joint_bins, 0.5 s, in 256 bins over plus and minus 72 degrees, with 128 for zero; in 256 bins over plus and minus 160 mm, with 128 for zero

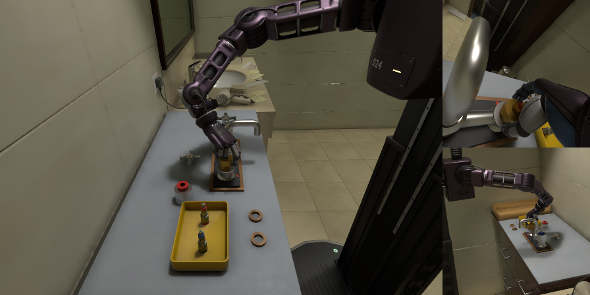R joints 84 26 -123 69 -40 65 63, 457 -94 912, 0 1 -100, -74 68 0, 47, tips 12 9 105, 20 69 105, 5 69 106, -8 34 51, -18 34 46. Torso joints 774. Base. Camera 503 477 1321, -5 -84 -54, -100 8 -3

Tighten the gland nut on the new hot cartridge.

139 93 93 118 123 148 53 145 128 129 128 128 128 128 128 128 128 128 128 130 128 128 128 129 128 128 128
